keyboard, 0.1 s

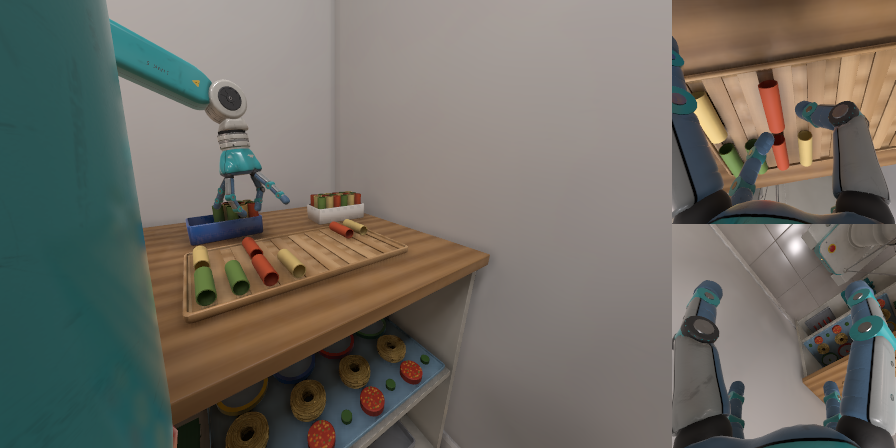R 400 -128 6, 0 100 0, -64 0 77, 126, tips 0 -73 123, 72 0 123, 0 72 123, -72 0 123. L -192 116 488, 13 99 -3, 34 -2 94, 33, tips 0 23 123, 96 0 108, 0 -23 124, -96 0 109. Base. Head 50 17. Camera 218, 0 30 96, 100 0 0

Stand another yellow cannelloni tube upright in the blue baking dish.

L> d17 f5 s14 e7 x1
